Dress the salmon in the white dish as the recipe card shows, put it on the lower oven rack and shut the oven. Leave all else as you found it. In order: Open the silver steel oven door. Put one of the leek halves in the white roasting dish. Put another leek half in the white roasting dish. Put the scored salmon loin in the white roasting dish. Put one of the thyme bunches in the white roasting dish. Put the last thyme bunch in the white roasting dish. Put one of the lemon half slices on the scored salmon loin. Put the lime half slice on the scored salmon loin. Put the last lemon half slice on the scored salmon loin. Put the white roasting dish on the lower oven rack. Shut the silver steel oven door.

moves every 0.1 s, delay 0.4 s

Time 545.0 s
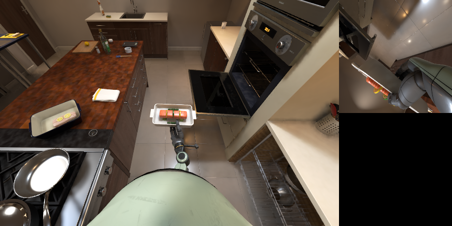C550 R514684380484456588492590543044t520529648i527592650m505592650r484590645e499666231 E500550

B550500500
B547500500
B544500500
B541500500
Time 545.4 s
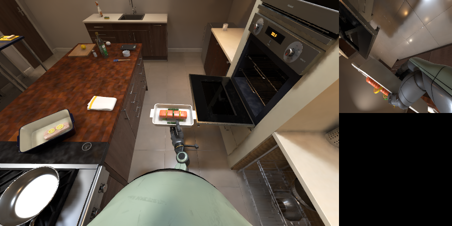C550 R514684380484456588492590543044t520529648i527592650m505592650r484590645e499666231 E500550

B538500500
B535500500
B531500500
B526500500
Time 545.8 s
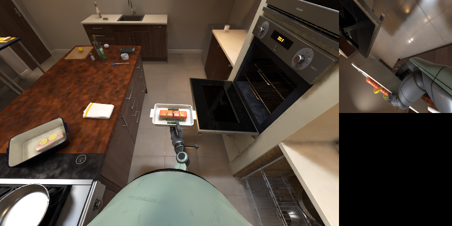C550 R514684380484456588492590543044t520529648i527592650m505592650r484590645e499666232 E500550

B522500500
B519500500
B515500500
B511500500
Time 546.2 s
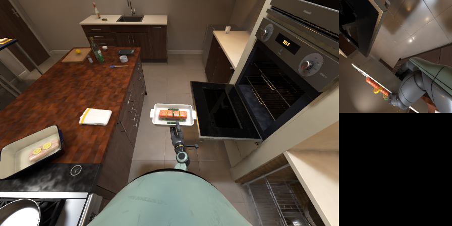C550 R514684380484456588492590543044t520529648i527592650m505592650r484590645e499666232 E500550

B507500500
hold
hold
hold
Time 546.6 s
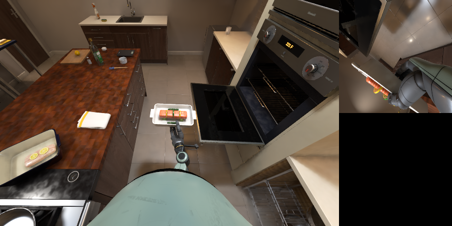C550 R514684380484456588492590543044t520529648i527592650m505592650r484590645e499666233 E500550

hold
hold
R500496500
B502500500
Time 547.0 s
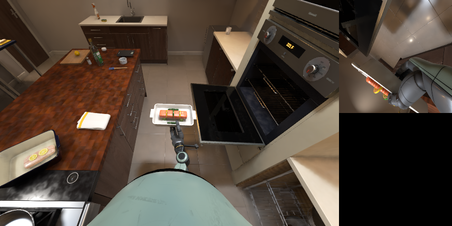C550 R514684381484456588492590543044t520529648i527592650m505592650r484590645e499666234 E500550

B506500500
B510500501
B514500501
B517500501
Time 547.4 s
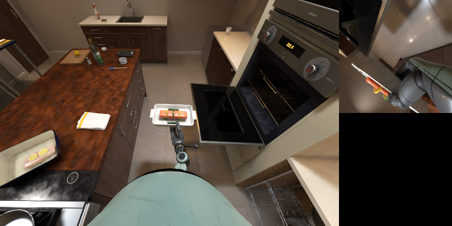C550 R514684380484456588492590543044t520529648i527592650m505592650r484590645e499666234 E500550

B521500501
R499494500 B525500501
B529500502
B533500502
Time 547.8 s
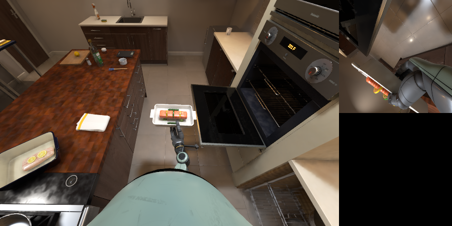C550 R514684380484456588492590543044t520529648i527592650m505592650r484590645e499666233 E500550

B536500502
B539500502
B542500503
B546500503
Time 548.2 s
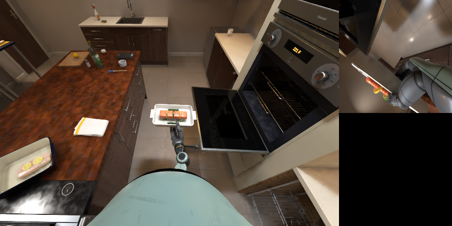C550 R514684381484456588492590543044t520529648i527592650m505592650r484590645e499666233 E500550

B549500503
B551500503
B553500503
B556500503
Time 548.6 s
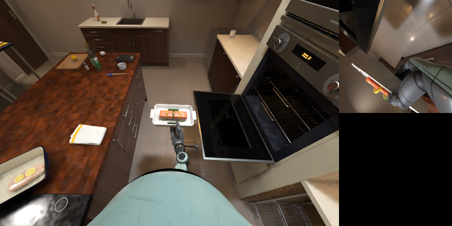C550 R514684381484456588492590543044t520529648i527592650m505592650r484590645e499666232 E500550

B558500503
B560500503
Rt502530492i500472493 B561500503
B563500504
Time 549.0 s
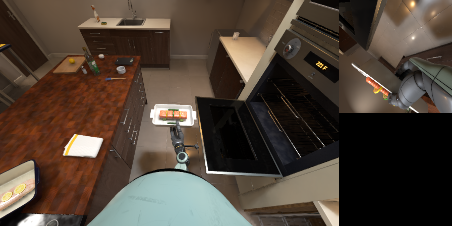C550 R514684380484456588492590543044t520529648i527592650m505592650r484590645e499666231 E500550

B564500504
B565500504
B566500504
B566500504
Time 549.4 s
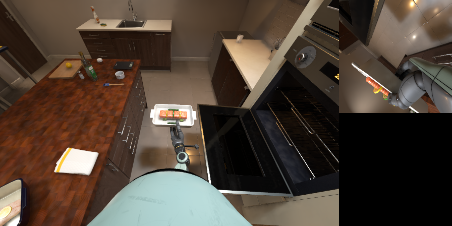C550 R514684380484456588492590543044t520529648i527592650m505592650r484590645e499666231 E500550

B567500503
B567500503
B566500504
B565501504
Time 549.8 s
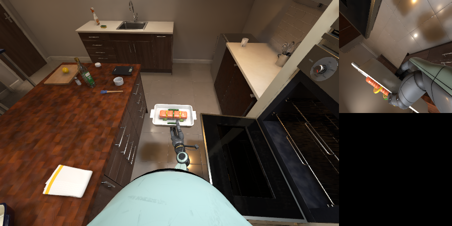C550 R514684380484456588492590543044t520529648i528592650m505592650r484590645e499666230 E500550

B565501504
B565500502
B563500501
B561500503
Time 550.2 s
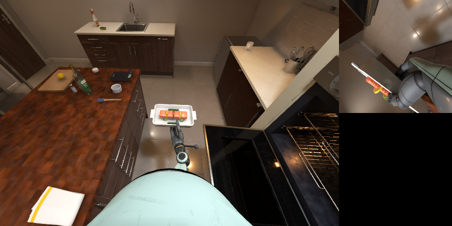C550 R514685380484456588492590543044t520529648i528592650m505592650r484590645e499666230 E500550

B560500503
B558500503
B556500504
B554500503
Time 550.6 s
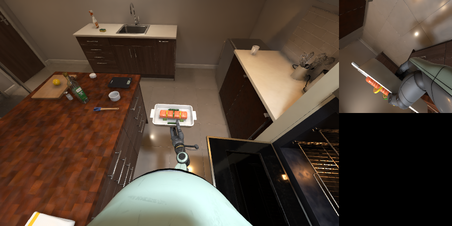C550 R514685380484456588492590543044t520529648i528592650m505592650r484590645e499666230 E500550

B552500503
B549500503
B546500503
B543500502
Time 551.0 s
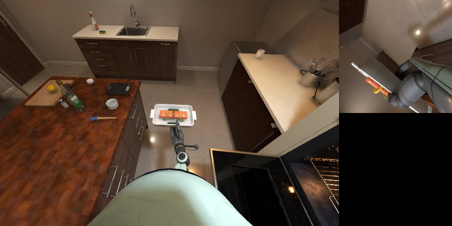C550 R514684380484456588492590543044t520529648i528592650m505592650r484590645e499666231 E500550

B540500502
B536500502
B533500502
B529500502
